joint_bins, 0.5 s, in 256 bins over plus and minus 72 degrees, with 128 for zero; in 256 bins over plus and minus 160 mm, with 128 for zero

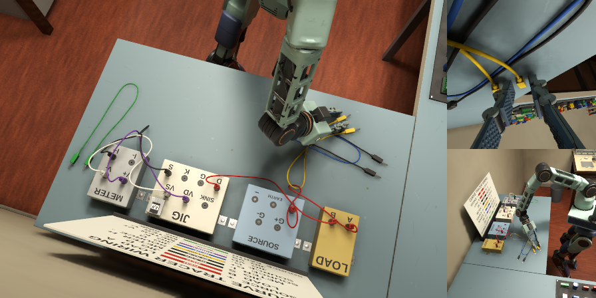R joints -39 59 -7 101 57 65 17, 240 370 823, -67 38 -64, -49 -87 0, 26. Torso joints 389. Base. Camera 729 342 1772, -23 -18 -95, -58 81 -1

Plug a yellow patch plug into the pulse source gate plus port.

128 128 128 128 128 128 129 28 128 128 128 128
